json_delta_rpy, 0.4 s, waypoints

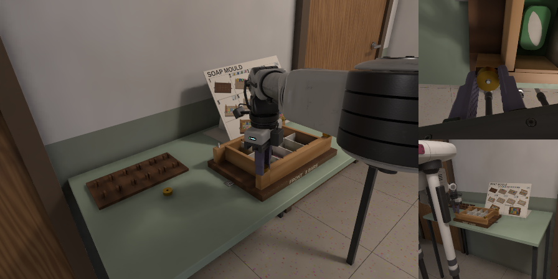R 541 175 83, 0 0 -100, 25 -97 0, 25. Base. Camera 168 612 445, 73 -53 -44, -61 -79 -7

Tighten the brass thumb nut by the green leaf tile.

{"arm": {"position": {"x": -0.1, "y": 0.2, "z": -1.0}, "rotation": {"roll": -0.2, "pitch": -0.5, "yaw": -55.4}, "grip": 0.12}}
